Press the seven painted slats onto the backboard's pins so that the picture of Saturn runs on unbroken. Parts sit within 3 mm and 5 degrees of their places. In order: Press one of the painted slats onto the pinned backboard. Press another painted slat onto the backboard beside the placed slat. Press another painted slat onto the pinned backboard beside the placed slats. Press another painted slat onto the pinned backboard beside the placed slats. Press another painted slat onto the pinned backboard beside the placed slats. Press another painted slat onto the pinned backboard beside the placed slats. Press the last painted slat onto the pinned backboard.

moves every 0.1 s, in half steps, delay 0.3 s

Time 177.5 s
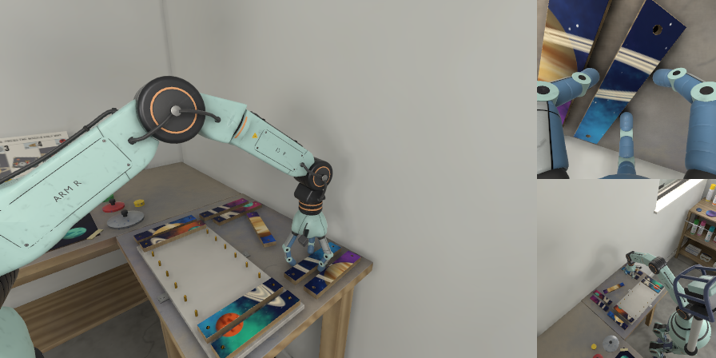C522 R525616398501600499433501574068t500457647i536521646m464521646e458512362

R500502500
Rt500505500m504498500
Rt500505500i496498500m504498500
Rt500505500i496498500m504498500
Rt500505500i496498500m504498500
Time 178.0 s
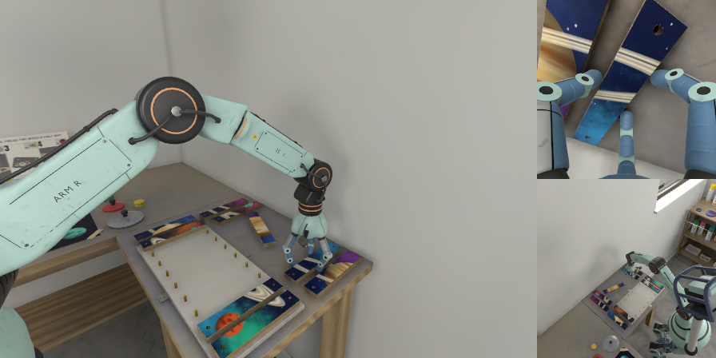C522 R525616398501600499433501574061t500462647i533519646m466520646e458512362

Rt500499500i496497500m504498500
Rm499500500
Ri496497500
Ri496497500
Ri496497500
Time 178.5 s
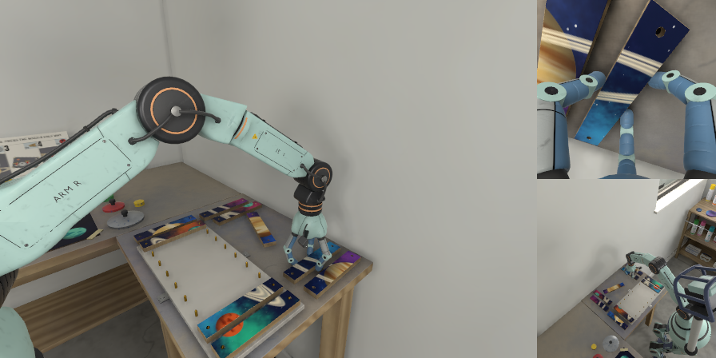C522 R525616398501600499433501574054t500463647i529517647m470518646e458512362

Ri500499500
Rt500505499i496497499m505497499
Rt500509498i492495497m509495498
Rt500511497i489493496m511493497
Ri491493496
R500498500t500511497i493492497m506494498
R500486500i497492498m503494499
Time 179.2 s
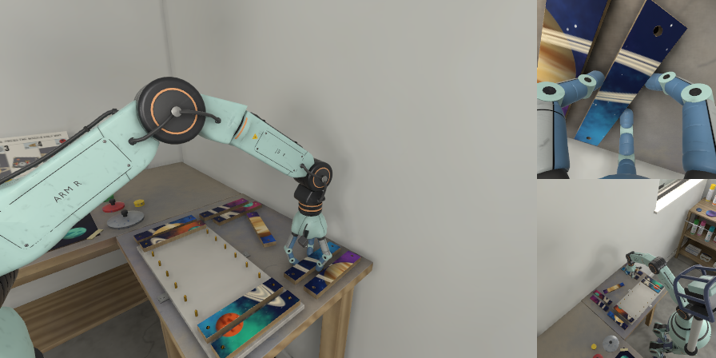C522 R525616398501600499433501574049t500464647i524516646m473517646e458512362

R498468499500502500500i497491498m502494499
R493444496500514500500
R485428490501530498500i498491499m502493499
R472440480501556498500
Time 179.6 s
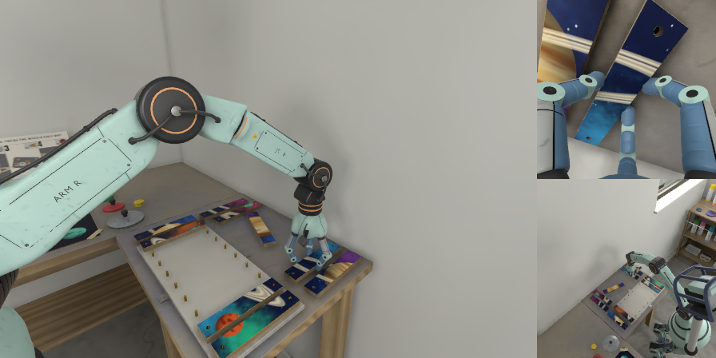C522 R525614398501600499433501574044t500465646i521516645m476516645e457511362

R462464473500580500500
R457484470502590501500i498490498m501492499
R457496470502592501500
R455498469500592500500
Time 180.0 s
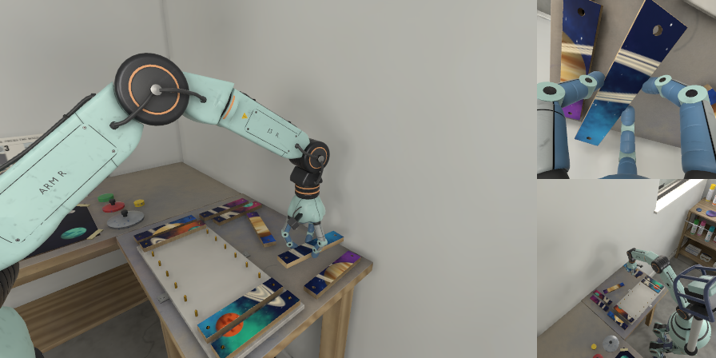C522 R520602395502600499459501591044t500464646i521515646m477516645e450501358

R454498471500592500500i499491498m500493498
R454500471502592501500
R455500469501594503500
R455498469501592503500m499492499
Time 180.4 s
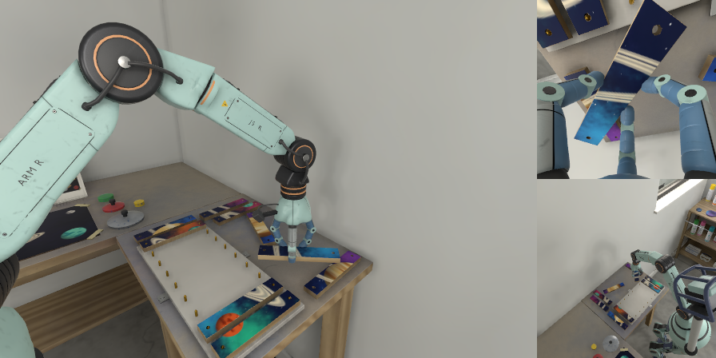C522 R511601388501600500527500596044t500464647i521514646m476515646e443493354

R455500469499592502500
R455500469500592500500
R455500469500592500500
R455498469499594502500
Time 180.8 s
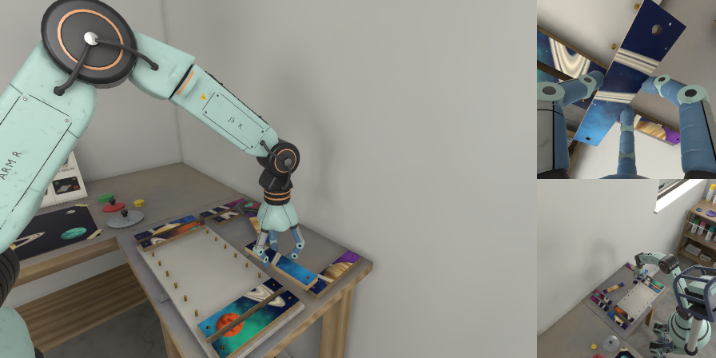C522 R501601381500600500583500556044t500463647i521514645m476515645e436487350

R457498470501592503500
R457502470501590503500
R457506470499588502500
R461512474499578502500
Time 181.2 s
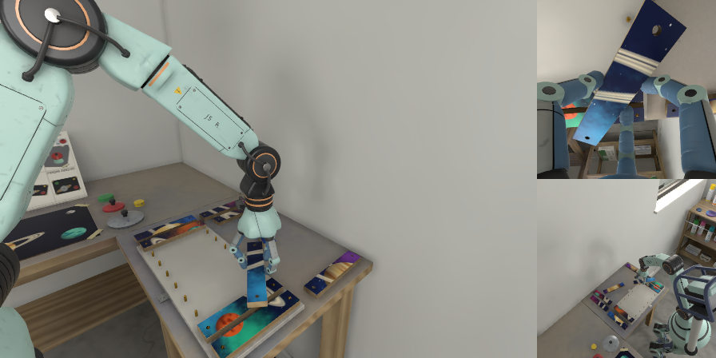C522 R491601375500600500600500490044t500463647i521514645m476514645e430482347

R469518481499564502500
R480522486499540502500
R490522493499520502500t500512497i494494497m506496498
R496514498
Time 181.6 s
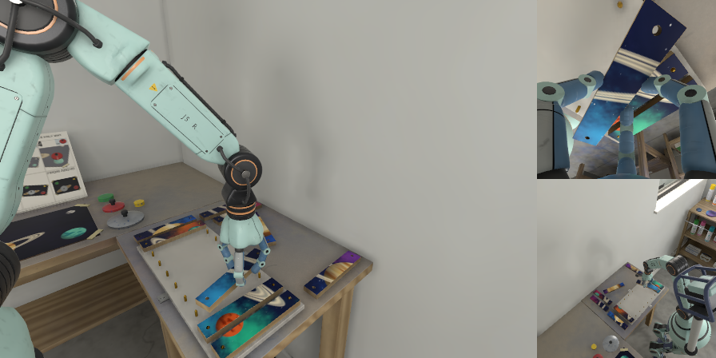C522 R482603369499600501576501435044t500463647i521514645m476514645e425480344

hold
hold
hold
R502502501
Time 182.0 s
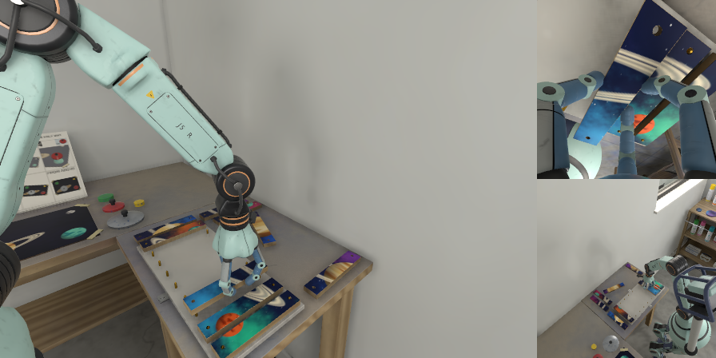C522 R480606367498600501566502425043t500464647i520515645m477515645e427481345

R502506501
R503510504
R503510504
R501510503
R500510500
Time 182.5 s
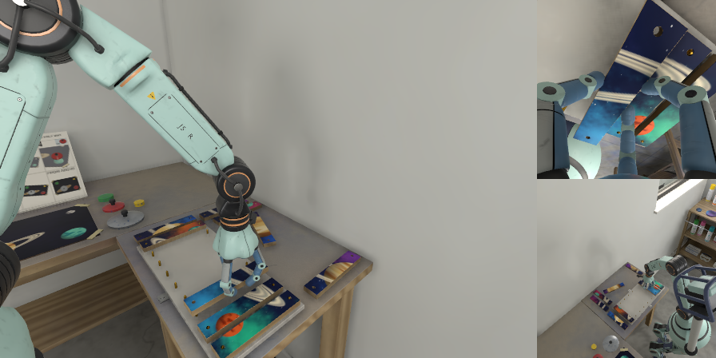C522 R481607367498600501566502425043t500464647i520515645m478515645e427481345

R500512500
R500512500
R500510500
R500510500
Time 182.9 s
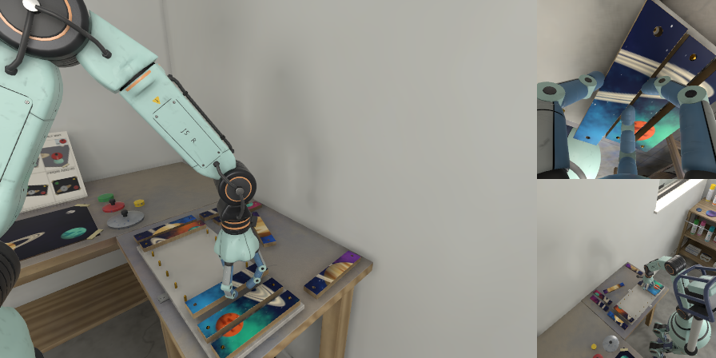C522 R481610368498600501566502425043t500464647i520515645m478515645e429482346

R500512500
R500512500
R501512498
R501512498
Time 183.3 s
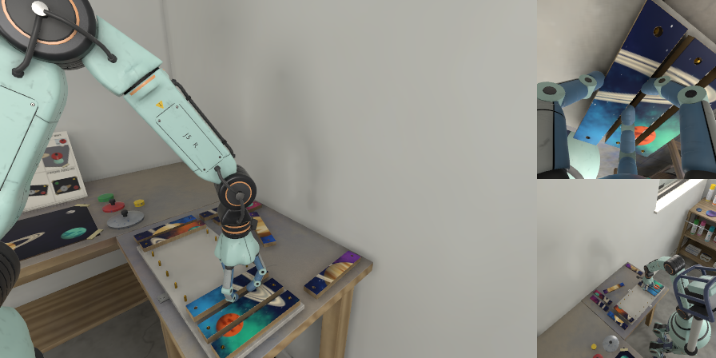C522 R481612368498600501566502425043t500464647i520515645m478515645e431483347

R499512497
hold
hold
Rt500506499i498497500m501498500
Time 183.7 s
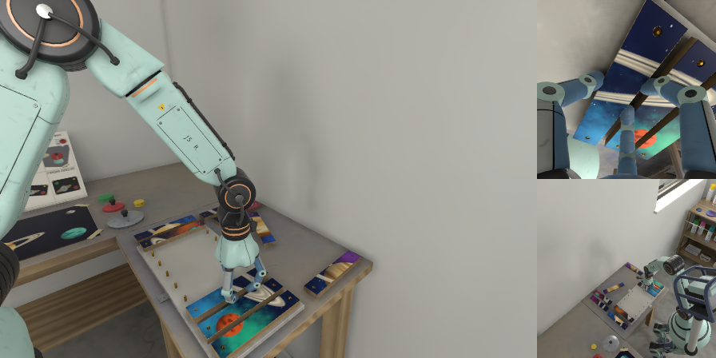C522 R481613368499600501566501425042t500464647i519514644m478514644e431483347

R498510499t500501500i500499500m500499500
R497508501t500498500i502501500m498501500
R497506501t500496500i504502500m496502500
R496500503t500491499i513507501m489506501
R496488503t500493500i518508503m484507503
R496468505502498501500t500499500i521507503m482507503
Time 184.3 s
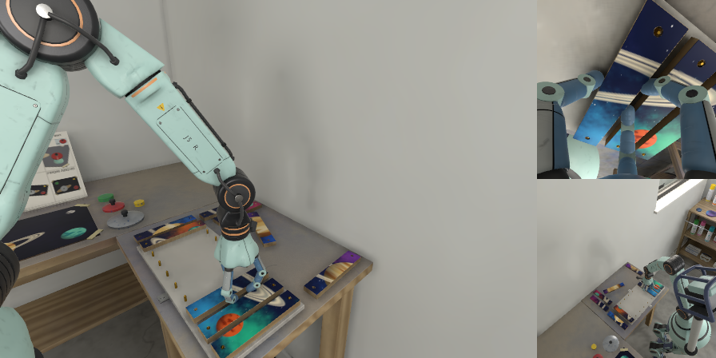C522 R481613368499600501566501425044t500461647i520515644m478515643e431483347

R491452509500488500500t500502500i518505502m485505502
R467454531500460500500i506501501m495502501
R444464555501432498500i498499500m502499500
R434480568501420498500i495498500
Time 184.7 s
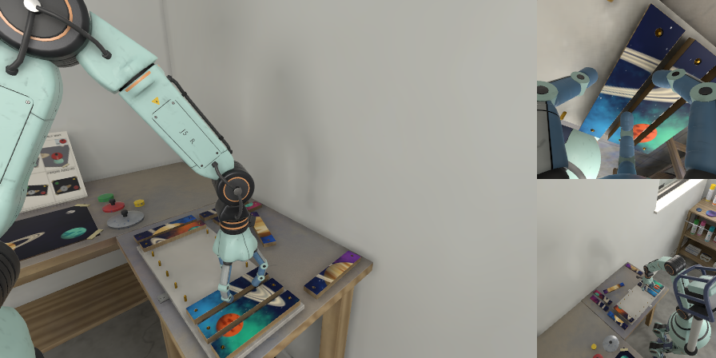C522 R479607369499600501569501427074t500457647i540523647m461523647e426481345

R430492570500414500500
R432498571500414500500m502499500
R432500571502414501500
R430500570501412503500i499500500
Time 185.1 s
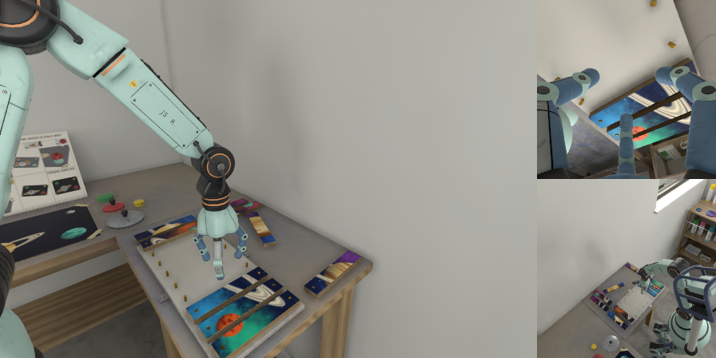C522 R466602382500600500597500475071t500457647i538522647m462522647e417478346

R431500569499414502500
R431500569500416500500
R430502570502414501500
R431502569501414503500
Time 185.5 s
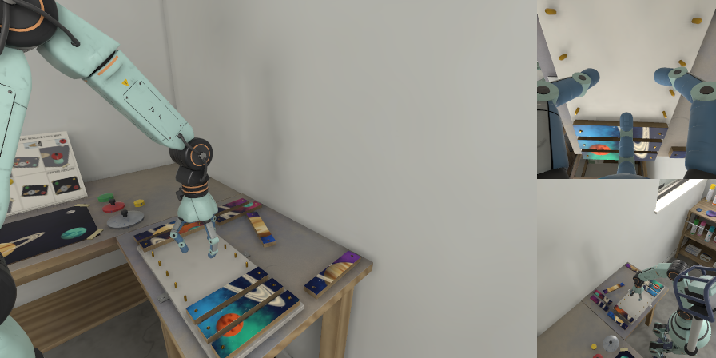C522 R451601397500600500592500539070t500457647i537522647m463521647e413478349

R433500569499414502500
R433500569500414500500
R431502569502414501500
R430500570501416503500
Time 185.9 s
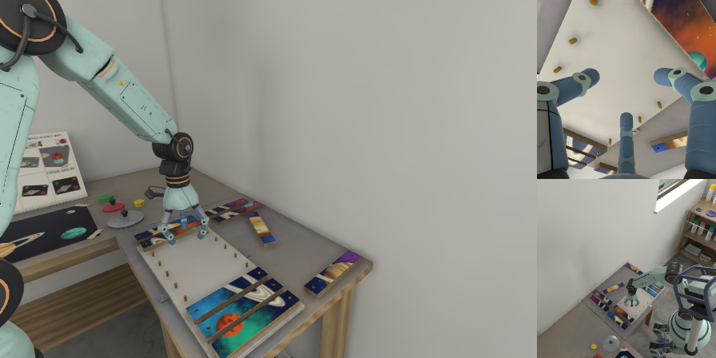C522 R436601412500600499550500587069t500457647i537522647m463521647e411480355

R431502569499416502500
R431506569499414502500
R434510566499418502500
R443520557499430502500
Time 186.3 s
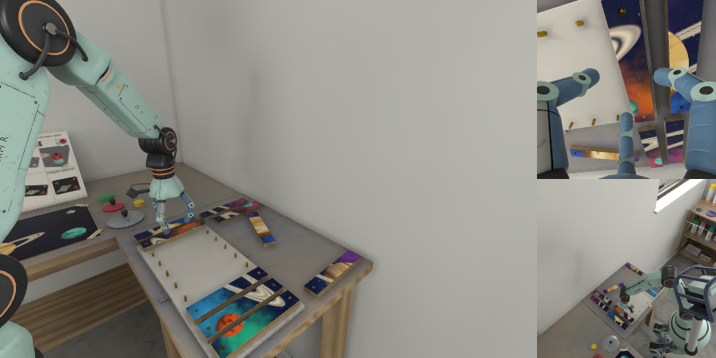C522 R421602427501600499487501599069t500457647i537522647m463521647e408483363

R457528543500446500500
R474530525502468501500
R488524512502484501500
R496514503
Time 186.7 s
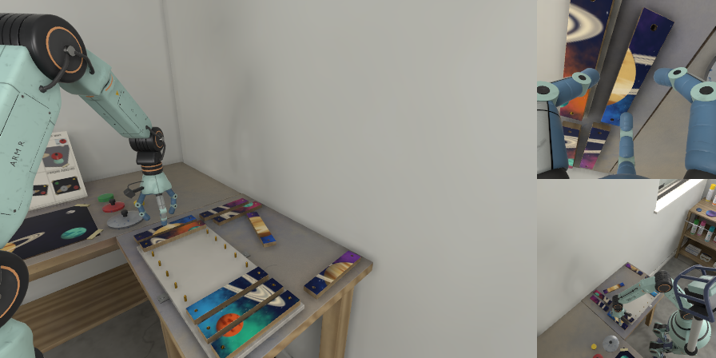C522 R409606439501600498439502579069t500457647i537522647m463521647e404489373

hold
hold
hold
R502514496
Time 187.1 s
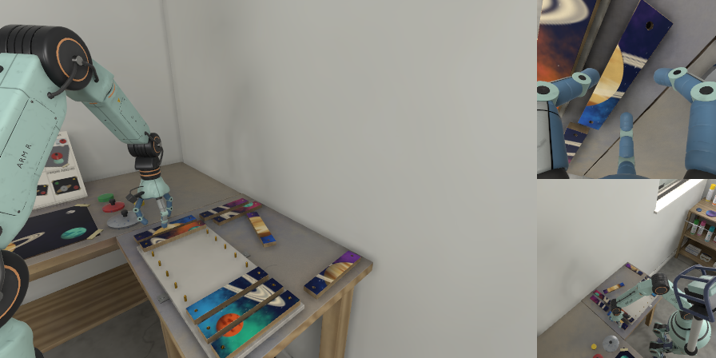C522 R407609441501600499433501574069t500457647i537522647m463521647e404491375

R501530494
R500534496
R499528497
R500516500
hold
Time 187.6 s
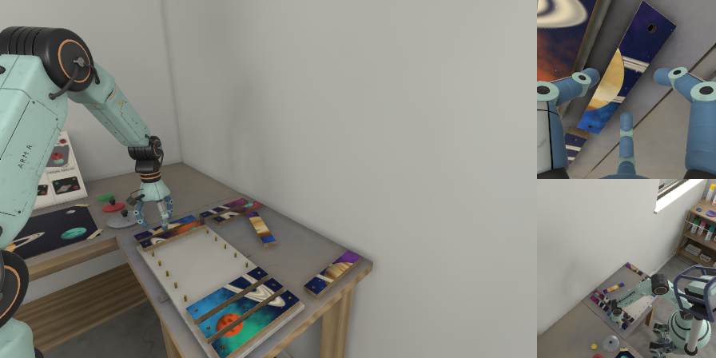C522 R407613440501600499433501575069t500457647i537522647m463521647e404493377

hold
Rt500505500i496497500m504497500
hold
Rt500505500i496497500m504497500
Rt500505500i495497500m505498500
